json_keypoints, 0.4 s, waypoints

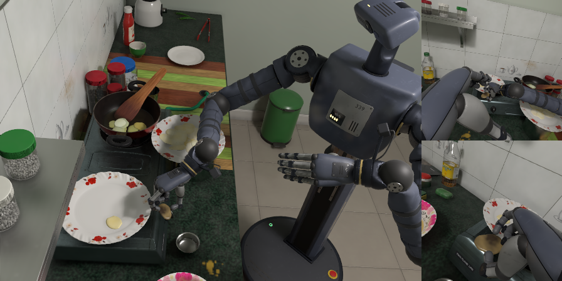R 687 -218 162, 37 18 -91, 88 -38 28, 21, tips 17 22 107, 17 70 108, 6 45 64, -10 42 58, -22 41 52. L 462 36 436, -20 -77 -60, -86 43 -27, 96, tips 15 12 123, 21 -106 124, 4 -106 125, -13 -107 122, -28 -104 102. Camera 1179 304 1110, -58 -46 -67, -69 71 11
{"right": {"points": [641.7, -239.9, 271.0, 668.7, -209.9, 156.1, 704.5, -225.5, 167.8], "thumb": [17.1, 21.7, 106.8], "index": [17.5, 70.2, 107.7], "middle": [6.3, 44.8, 64.2], "ring": [-10.2, 42.1, 57.7], "little": [-21.7, 41.4, 52.3]}, "left": {"points": [485.0, 128.7, 507.8, 411.6, 60.6, 419.8, 511.5, 10.8, 451.5], "thumb": [15.0, 12.0, 123.1], "index": [21.1, -105.6, 124.2], "middle": [4.0, -106.2, 125.3], "ring": [-12.6, -106.9, 121.5], "little": [-28.1, -104.4, 102.2]}}

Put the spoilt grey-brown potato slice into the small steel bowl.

{"right": {"points": [626.2, -165.9, 238.9, 638.0, -161.1, 118.9, 662.2, -167.3, 123.8], "thumb": [16.9, 24.2, 105.5], "index": [17.2, 66.2, 106.3], "middle": [6.3, 44.9, 64.0], "ring": [-10.2, 42.6, 56.6], "little": [-21.5, 41.6, 51.6]}, "left": {"points": [484.9, 128.8, 507.8, 411.5, 60.7, 419.8, 511.3, 10.9, 451.6]}}
